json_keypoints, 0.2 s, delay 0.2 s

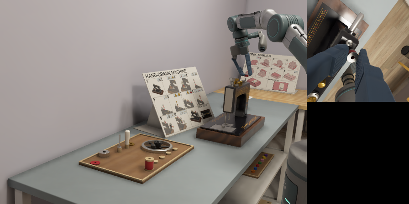R 232 -674 266, -30 2 -95, -95 5 30, 18. Base. Camera 498 1157 521, 10 -97 -23, -99 -11 5
{"arm": {"points": [268.6, -677.3, 380.8, 250.3, -675.4, 260.7, 214.4, -673.4, 272.1]}, "base": [0.0, 0.0, 0.000]}

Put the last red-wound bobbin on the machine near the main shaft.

{"arm": {"points": [268.9, -684.7, 380.6, 250.1, -682.6, 260.7, 215.3, -680.7, 271.8]}}
